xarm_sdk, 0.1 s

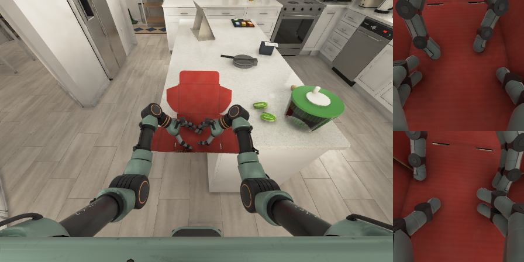R 564 -16 22, 2 70 -72, 99 9 11, 51, tips 0 -34 145, 12 33 147, -12 34 147. L 564 30 21, -2 -70 -72, -99 9 -6, 106, tips 0 62 145, 12 -61 147, -12 -60 147. Base. Head 0 52. Camera 124 1 631, 62 0 -79, 0 -100 0
right.set_servo_cartesian([563.8, -15.5, 22.1, 171.0, -43.6, 101.2])
right.set_gripper_position(342)
right.move_thumb(0.0, -34.2, 144.9)
right.move_index(11.5, 32.9, 146.6)
right.move_middle(-11.5, 34.2, 146.6)
left.set_servo_cartesian([564.3, 29.7, 21.4, -175.1, -44.0, -98.7])
left.set_gripper_position(716)
left.move_thumb(0.0, 62.4, 145.3)
left.move_index(11.5, -61.4, 146.6)
left.move_middle(-11.5, -60.4, 146.6)
base.move(0.0, 0.0, 0.0)
head.move(-0.1, 51.9)

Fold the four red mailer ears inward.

right.set_servo_cartesian([562.9, -18.2, 29.5, 171.8, -43.3, 100.7])
right.set_gripper_position(581)
right.move_thumb(0.0, -59.2, 144.4)
right.move_index(11.5, 50.2, 146.6)
right.move_middle(-11.5, 54.3, 146.1)
left.set_servo_cartesian([564.3, 28.4, 11.4, -175.2, -43.8, -98.5])
left.set_gripper_position(720)
left.move_thumb(0.0, 62.2, 145.6)
left.move_index(11.5, -61.5, 146.1)
left.move_middle(-11.5, -61.7, 146.6)
base.move(0.0, -0.1, 0.0)
